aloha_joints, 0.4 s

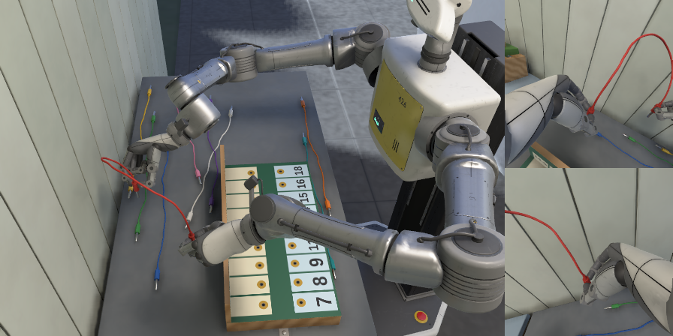R joints 73 32 -48 83 -147 67 -69, 803 37 237, 42 64 -64, 84 -55 0, 2, tips 18 38 122, 19 63 124, 7 49 70, -11 46 63. L joints 90 80 -88 110 -129 37 -53, 693 223 236, 40 -64 -65, -85 -53 0, 0, tips 18 -40 122, 18 -65 124, 7 -48 70, -11 -45 62. Torso joints 641. Base. Camera 712 840 1056, -17 -69 -71, -97 24 0
[1.568, 1.396, -1.533, 1.927, -2.257, 0.644, -0.932, 0.00, 0.018, -0.040, 0.122, 0.018, -0.065, 0.124, 0.007, -0.048, 0.070, -0.011, -0.045, 0.062, 1.279, 0.562, -0.832, 1.446, -2.564, 1.165, -1.197, 0.02, 0.018, 0.038, 0.122, 0.019, 0.063, 0.124, 0.007, 0.049, 0.070, -0.011, 0.046, 0.063, 0.641, 0.000, 0.000, 0.000]

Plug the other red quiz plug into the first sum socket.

[1.567, 1.394, -1.533, 1.924, -2.257, 0.642, -0.933, 0.00, 0.018, -0.043, 0.121, 0.019, -0.062, 0.122, 0.007, -0.048, 0.070, -0.011, -0.045, 0.063, 1.280, 0.560, -0.833, 1.442, -2.564, 1.163, -1.198, 0.00, 0.018, 0.042, 0.120, 0.019, 0.058, 0.122, 0.007, 0.049, 0.070, -0.011, 0.046, 0.062, 0.641, -0.089, 0.048, 0.056]
